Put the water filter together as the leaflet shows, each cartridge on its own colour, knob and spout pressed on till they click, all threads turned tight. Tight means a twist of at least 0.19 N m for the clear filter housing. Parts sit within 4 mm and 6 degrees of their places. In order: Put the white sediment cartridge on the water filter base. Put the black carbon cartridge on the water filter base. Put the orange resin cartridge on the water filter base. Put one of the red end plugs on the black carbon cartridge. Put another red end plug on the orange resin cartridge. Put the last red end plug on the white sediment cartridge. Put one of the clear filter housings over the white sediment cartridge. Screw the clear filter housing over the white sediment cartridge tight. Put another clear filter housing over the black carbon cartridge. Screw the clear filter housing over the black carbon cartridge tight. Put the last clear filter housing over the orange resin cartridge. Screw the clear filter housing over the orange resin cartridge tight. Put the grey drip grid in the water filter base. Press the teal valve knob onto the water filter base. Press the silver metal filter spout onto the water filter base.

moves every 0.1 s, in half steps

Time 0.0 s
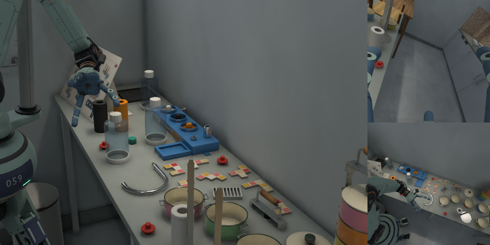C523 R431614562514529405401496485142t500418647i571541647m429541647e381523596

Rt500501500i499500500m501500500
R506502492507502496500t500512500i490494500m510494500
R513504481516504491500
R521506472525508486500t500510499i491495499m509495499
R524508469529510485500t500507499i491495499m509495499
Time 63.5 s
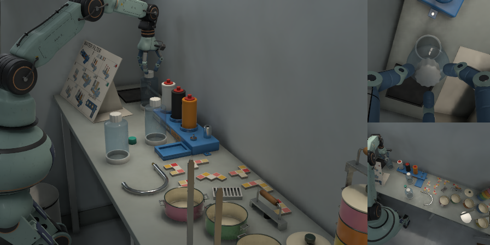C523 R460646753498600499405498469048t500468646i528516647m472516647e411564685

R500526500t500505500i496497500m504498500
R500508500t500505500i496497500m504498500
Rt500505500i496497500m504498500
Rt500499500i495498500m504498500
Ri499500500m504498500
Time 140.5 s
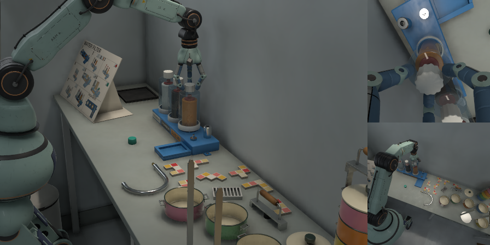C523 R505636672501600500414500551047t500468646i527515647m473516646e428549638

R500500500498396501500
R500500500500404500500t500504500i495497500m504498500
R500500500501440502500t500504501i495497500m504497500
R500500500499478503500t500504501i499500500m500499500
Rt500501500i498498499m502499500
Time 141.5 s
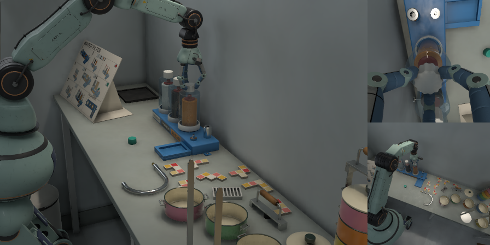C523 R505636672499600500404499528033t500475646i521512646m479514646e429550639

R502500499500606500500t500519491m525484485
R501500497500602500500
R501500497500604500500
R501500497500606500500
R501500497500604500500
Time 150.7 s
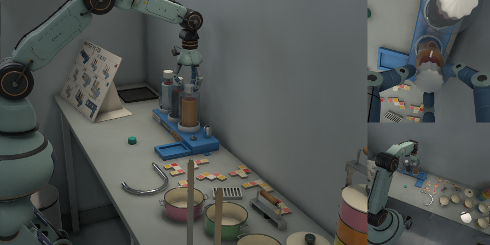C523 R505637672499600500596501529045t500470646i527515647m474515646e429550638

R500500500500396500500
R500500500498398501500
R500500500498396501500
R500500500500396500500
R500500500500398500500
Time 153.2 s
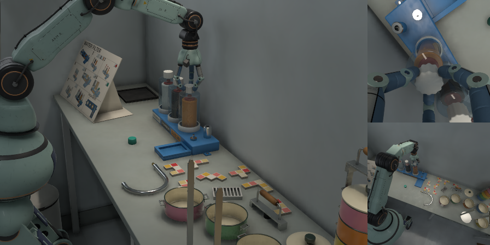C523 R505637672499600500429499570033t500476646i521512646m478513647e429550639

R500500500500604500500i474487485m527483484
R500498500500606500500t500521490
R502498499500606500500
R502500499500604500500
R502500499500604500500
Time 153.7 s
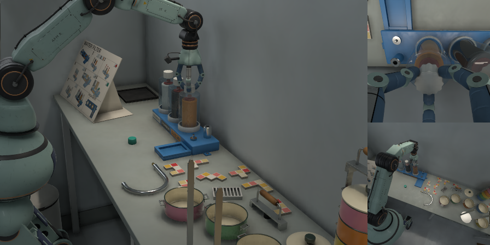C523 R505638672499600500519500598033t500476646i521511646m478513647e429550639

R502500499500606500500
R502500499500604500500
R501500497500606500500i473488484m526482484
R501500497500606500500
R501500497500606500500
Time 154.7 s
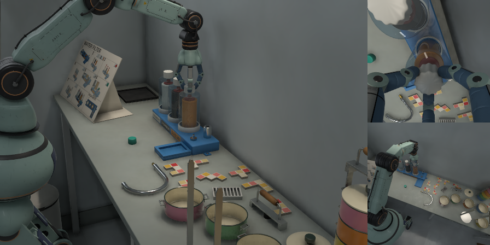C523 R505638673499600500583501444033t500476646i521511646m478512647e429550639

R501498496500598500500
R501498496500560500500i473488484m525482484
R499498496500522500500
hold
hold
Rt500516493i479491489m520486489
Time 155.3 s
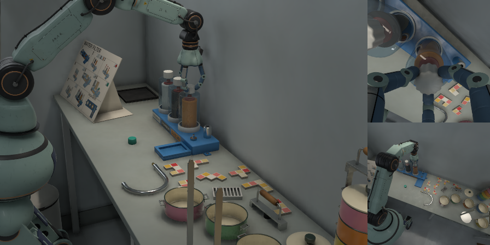C523 R505638673499600501556501417033t500476646i521511646m478512647e429550639

R499498496500496500500t500506498i492497497m507495497
R499498496500490500500t500499500i501500500m499500500
R499500496500478500500t500497500i503502500m497502500
R499500496499446498500t500496500i504502500m496503500
R499500498499414498500t500495500i505503500m496503500
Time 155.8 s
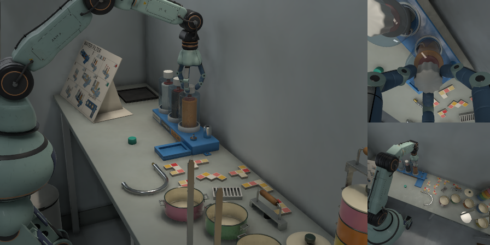C523 R505638672499600501578501437042t500471647i525514646m474514647e429550638

R500500500498400501500m498502500
R501500502498398501500i502502500
R501500502500398500500i500501500
R500500500500396500500
R499500498500396500500
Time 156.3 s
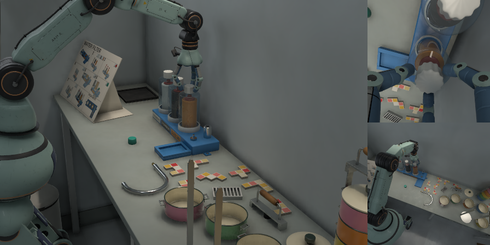C523 R505638672499600500596501529047t500468647i527516647m473515647e429550639

R500500500500398500500
R500500500500398500500
R500500500498400501500
R500500500498398501500
R501500502500396500500
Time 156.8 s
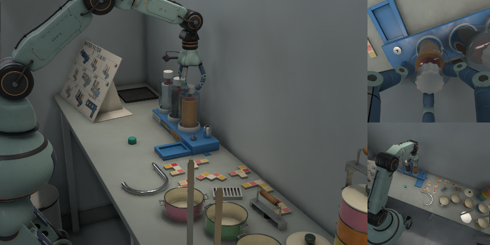C523 R505638672499600500531501595047t500468647i527516647m473515647e429550639

R500500500500396500500
R500500500500398500500
R500500500500396500500
R500500500500398500500
R500500500500398500500
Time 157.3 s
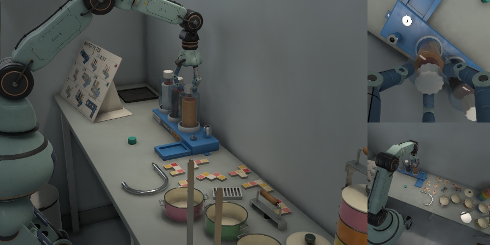C523 R505638672499600500439499579047t500468647i527516647m473515647e429550639

R500500500500396500500
R500500500500398500500
R500500500500398500500t500506500i496498500m505498500
R500500500500398500500
R500500500500406500500t500506500i496497500m505497500
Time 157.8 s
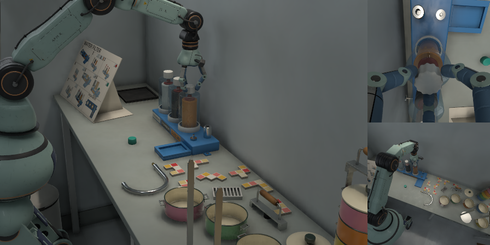C523 R505638672499600500400499495039t500473647i524514647m476514647e429550639

R500500500499440498500t500506500i496497500m505497500
R500500500499478498500t500501500i496497500m501500500
R499500498500496500500t500502499i499500500m503500499
R499500498500508500500t500510496i489494495m514494494
R500500500500544500500t500517493i482490491m522489490
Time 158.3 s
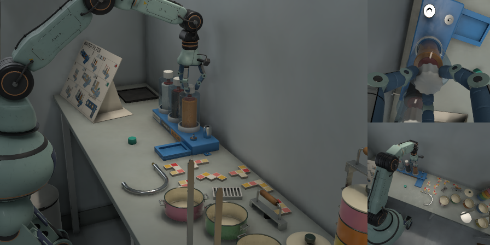C523 R505638672499600500402499479036t500475647i522513647m476512647e429550639

R500500500500584500500t500520491i479488488m525487487
R499500498500604500500t500517492i480490490m521487489
R499498498500606500500
R499498498500606500500t500519492i478488488m524485487
R500498500500606500500t500521490i475487486m526484485
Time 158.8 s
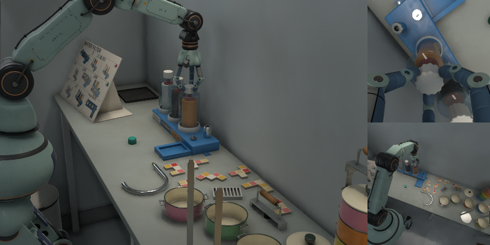C523 R505638672499600500430499571033t500476646i522512646m478513647e429550639

R500498500500606500500t500522490i474486485m527483484
R500498500500606500500
R500498500500606500500
R500498500500608500500t500519491i475488487m523483486
R500498500500606500500t500521490i471489485m523480484
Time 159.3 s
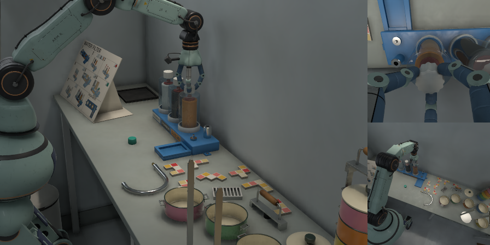C523 R506638672499600500522501598033t500476646i525508646m482516646e430550639

R497498499500606500500i469492485m521478485
R498498501500610500500i467495484m519476485
R498498501500600500500t500521490i465501485m515470485
R502496499502564499500i467507486m512464484
R504496499t501521489i469513488m509460484
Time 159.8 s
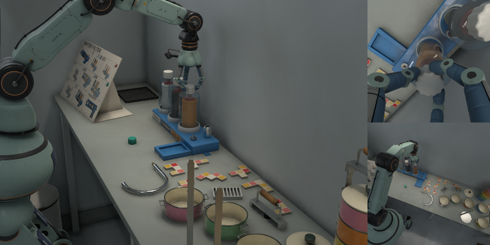C523 R505638672498600500583502556032t500478646i523496644m490525644e429550639

Rt501521489i469516488
hold
Rt501516493i475507491m512469487
Rt500505498i494500498m505490497
R506492498t500499500i501500500m499501500
Rt500497500i502503500m496501500
R503488501t500496499i502505500m494502500
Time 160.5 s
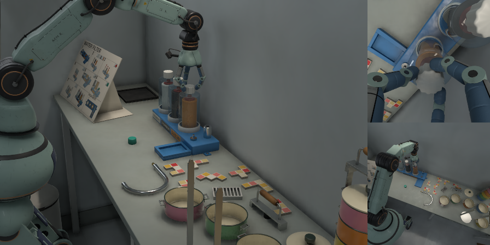C523 R505638672498600500584501554038t500475646i527496644m490526644e430550639

R501470502t500493500i505511501m487497502
R501454497499502498500t500492500i503515502m489496502
R508456487501504496500t500484501i512519502m480498502
R517468476503506491500t500480500i515519501m477503501
R530484455506508479500t500485500
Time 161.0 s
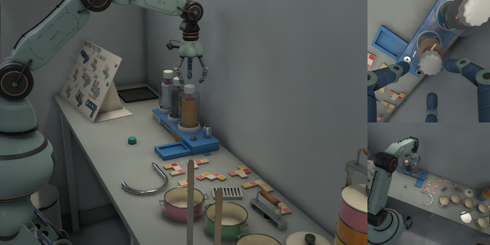C523 R507628670502600501586497552068t500457647i538518647m467524647e427547636

R542496432508512472500i507507500m489502500
R546506418509512470500i502503500
R548516412507512470500
R546522408506514473500
R544528408504514478500m499500500
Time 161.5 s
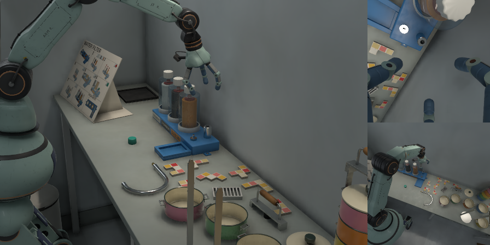C523 R519630651526596507587473542085t500449646i544525646m457526647e423540626

R541530410501512485500
R538534408500512487500
R534538408499514492500
R529538407499514496500
R527538407497512499500
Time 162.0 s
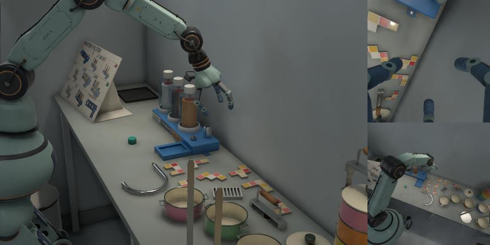C523 R531640623538592504588462529085t500449646i544525646m456525647e429543617

R522542405496514501500
R516544405497514505500
R510544407499512509500
R508548405500512515500
R504548406502512518500
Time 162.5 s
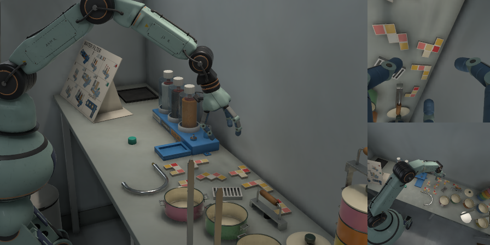C523 R535652597532595498593469519085t500449646i544525646m456525647e438553607

R500552406503512522500
R498554408504512526500
R495554411505512528500
R490556415505512528500
R488556428503512524500
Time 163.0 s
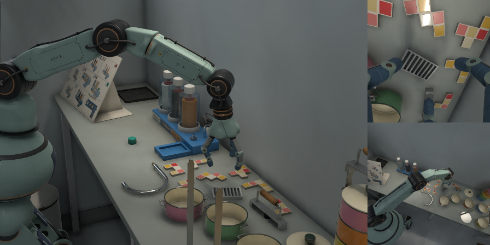C523 R533667572507600500599493507085t500449646i544525646m456525647e449576592

R488550449502510518500
R492528473
R498510492
hold
hold
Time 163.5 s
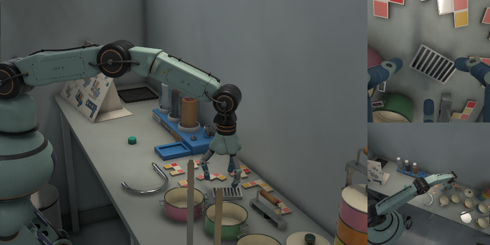C523 R531674565499600501600501503085t500449646i544525646m456525647e451587588

hold
R501518502
R503538501t500505500i495498500m504497500
R503548501
R503550501t500505500i496498500m504497500
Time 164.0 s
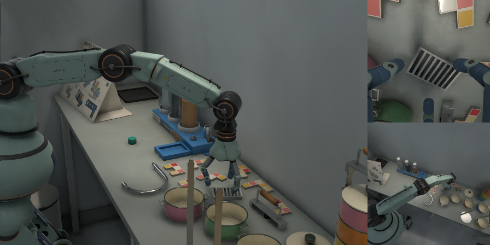C523 R532681566499600501600501503079t500453646i541524647m459524647e452591588

R501542502500500500500t500505500i496497500m504498500
R500532500t500505500i496497500m505498500
R500516500t500505500i496497500m505498500
Rt500505500i496498500m505497500
Rt500505500i496498500m504497500
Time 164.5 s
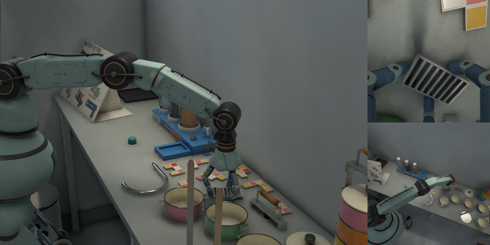C523 R532688566499600501600501503065t500460646i535520647m465521647e453596587

Rt500500501i499500500m501499500
Rt500503500i494497499m506497499
Rt500508498i489493497m511494497
R500496500t500512497i485491496m515492496
R500478500t500511497
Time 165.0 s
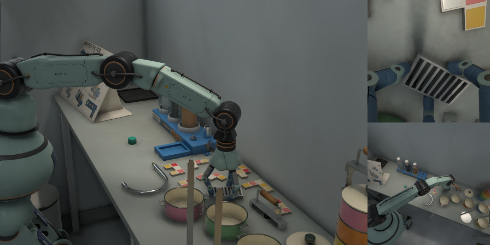C523 R532687566499600501600501503061t500462647i534519646m467519647e453596588

R499454503m514493496
R497434518499496496500
R494424533496492489500
R485426551495490483500
R474438563495490477500
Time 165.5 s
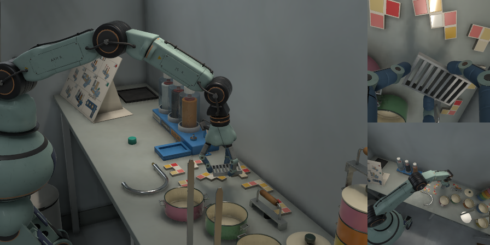C523 R530669574509600498599491509061t500463646i534519646m467519646e448574593

R465460576494488475500
R456480587494488475500
R449496592496488480500
R444500593500486485500
R441500592501486496500
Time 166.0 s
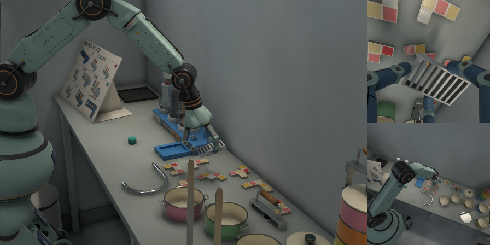C523 R517665598529596497594472521061t500463646i534519646m467519646e434549607

R439496586501486502500
R435496581502486508500
R432500576502488514500
R432508576502488518500
R434518576501486523500
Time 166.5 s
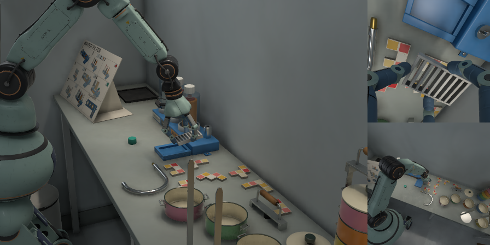C523 R498665620519598501593482532061t500463646i534519646m467519646e426541616

R441532578500486525500
R450546575498488528500
R464552564499490523500
R477550545499492517500
R490530522501494510500i485493496
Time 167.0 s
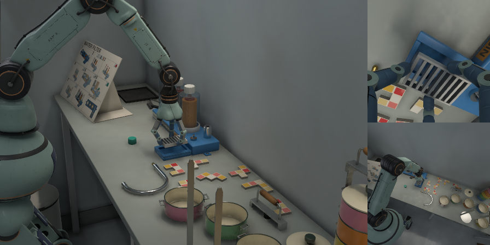C523 R487677636499600500591501542061t500463646i534519646m467519646e431547625

R496510508501498504500
hold
hold
R500514500
R500528500499500498500
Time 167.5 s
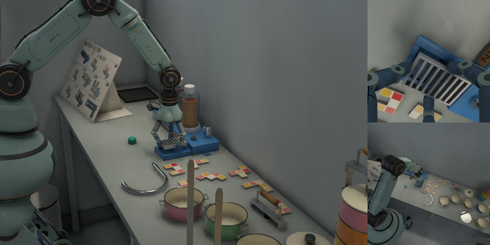C523 R487679636499600500591501542061t500463646i534519646m467519646e432549626

R500530500
R500522500t500507498i489495497m511495497
Rt500502499i496498499m504498499
Rt500499500i501501500m499501500
Rt500497500i503502500m497502500
R500504500t500496500i504503500m496503500
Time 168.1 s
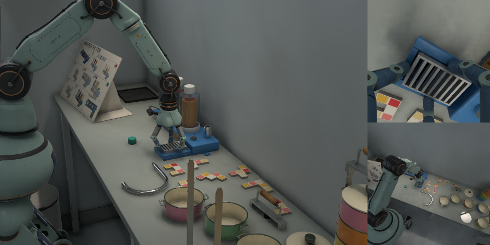C523 R487683636500600500591500542064t500461646i535520646m465520646e434551626

Rt500496500m497502500
hold
Ri503502501m497502501
Ri503502501
Ri504502501m497502501
Rm497502501
Rm497502501
Ri504502501
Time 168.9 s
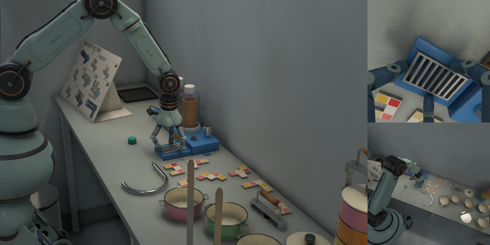C523 R487683636500600500591500542071t500457646i538522646m463521647e434551626

R500500500t500505500i496498501m503498500
R500482500500502500500t500507500i494497500m505497500
R498462501500504500500t500503500m506497499
R489452506502514499500t500507499i489494498m511494498
R480456510501524497500t500504500i496498500m504498500
